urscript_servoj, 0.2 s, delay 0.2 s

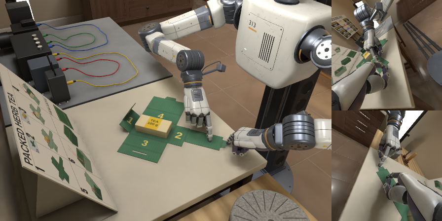R joints 69 25 -78 117 62 -63 20, 415 77 805, 1 5 -100, 33 94 5, 0, tips 33 78 94, 29 111 121, 5 40 64, -10 37 59, -22 38 55. L joints 35 86 -46 129 108 -48 -42, 376 243 807, 3 -10 -99, -31 94 -11, 0, tips 33 -79 95, 29 -103 124, 6 -40 64, -10 -38 59, -22 -37 54. Torso joints 549. Base. Camera 875 646 1462, -39 -67 -63, -87 50 1
servoj([1.2065, 0.4343, -1.3686, 2.0404, 1.0745, -1.0922, 0.3482]) # right
rq_move(255) # right
set_thumb([0.033, 0.078, 0.094]) # right
set_index([0.029, 0.111, 0.121]) # right
set_middle([0.005, 0.040, 0.064]) # right
set_ring([-0.010, 0.037, 0.059]) # right
set_little([-0.022, 0.038, 0.055]) # right
servoj([0.6108, 1.5007, -0.7966, 2.2434, 1.8911, -0.8436, -0.7322]) # left
rq_move(255) # left
set_thumb([0.033, -0.079, 0.095]) # left
set_index([0.029, -0.103, 0.124]) # left
set_middle([0.006, -0.040, 0.064]) # left
set_ring([-0.010, -0.038, 0.059]) # left
set_little([-0.022, -0.037, 0.054]) # left
set_torso([0.549])
set_base([0.000, 0.000, 0.0000])

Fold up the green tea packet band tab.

servoj([1.2148, 0.4110, -1.3898, 2.0123, 1.0845, -1.1238, 0.3434]) # right
set_thumb([0.033, 0.078, 0.095]) # right
set_index([0.030, 0.105, 0.123]) # right
set_ring([-0.010, 0.037, 0.058]) # right
servoj([0.6225, 1.4911, -0.7875, 2.2409, 1.8796, -0.8547, -0.7025]) # left
set_thumb([0.033, -0.078, 0.095]) # left
set_index([0.025, -0.121, 0.116]) # left
set_little([-0.022, -0.038, 0.054]) # left
set_base([0.000, 0.000, 0.0001])
